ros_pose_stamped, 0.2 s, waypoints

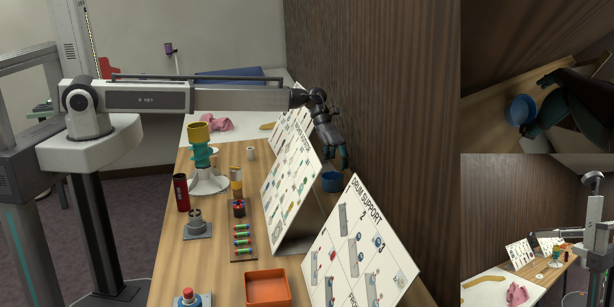R 806 305 866, -7 -3 -100, 71 -70 -3, 91, tips 15 -6 122, 24 100 120, 6 102 123, -8 31 78, -18 32 70. Base. Camera 1061 -1264 1555, -35 86 -37, 94 34 -10
pose: {position: {x: 0.8057, y: 0.3045, z: 0.8656}, orientation: {x: 0.922, y: 0.385, z: -0.040, w: 0.001}}
gripper: {position: 0.0914}
thumb: {thumb_x: 0.0152, thumb_y: -0.0056, thumb_z: 0.1219}
index: {index_x: 0.0241, index_y: 0.1000, index_z: 0.1203}
middle: {middle_x: 0.0058, middle_y: 0.1016, middle_z: 0.1231}
ring: {ring_x: -0.0084, ring_y: 0.0313, ring_z: 0.0785}
little: {little_x: -0.0180, little_y: 0.0321, little_z: 0.0704}
base: {forward: 0.0000, left: 0.0000, turn_left: 0.000}

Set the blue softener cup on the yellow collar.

pose: {position: {x: 0.7998, y: 0.3027, z: 0.8472}, orientation: {x: 0.913, y: 0.405, z: -0.036, w: 0.004}}
gripper: {position: 0.0918}
thumb: {thumb_x: 0.0151, thumb_y: -0.0056, thumb_z: 0.1218}
index: {index_x: 0.0241, index_y: 0.1001, index_z: 0.1206}
middle: {middle_x: 0.0058, middle_y: 0.1014, middle_z: 0.1231}
ring: {ring_x: -0.0084, ring_y: 0.0311, ring_z: 0.0778}
little: {little_x: -0.0174, little_y: 0.0320, little_z: 0.0702}
base: {forward: 0.0002, left: 0.0002, turn_left: 0.000}
